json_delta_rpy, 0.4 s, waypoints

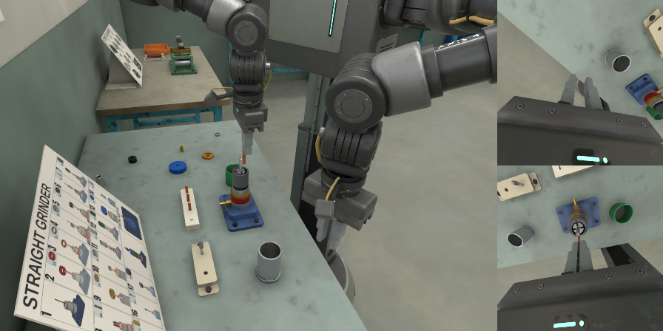R 326 0 207, 0 0 -100, -53 -85 0, 2. L 422 298 181, 0 0 -100, -1 -100 0, 17. Base. Camera 822 460 607, -61 -56 -55, -68 73 2

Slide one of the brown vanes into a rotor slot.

{"right": {"position": {"x": -0.3, "y": -0.2, "z": -16.1}, "rotation": {"roll": 0.1, "pitch": -0.1, "yaw": 0.0}, "grip": 0.00}, "left": {"position": {"x": -0.2, "y": -0.1, "z": 0.1}}}
